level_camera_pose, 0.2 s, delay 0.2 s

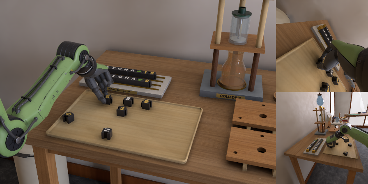R -109 571 992, 35 93 -4, 12 0 99, 10, tips 15 28 125, 15 63 126, 7 43 74, -10 41 65. Base. Camera 596, 0 49 87, 100 0 0
R473643498535593496512500599010t500500500i500500500m500500500r500500500 B500500500

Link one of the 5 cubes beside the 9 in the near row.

R476635500535593495514500599000t501518494i502482494m500500495r500500495
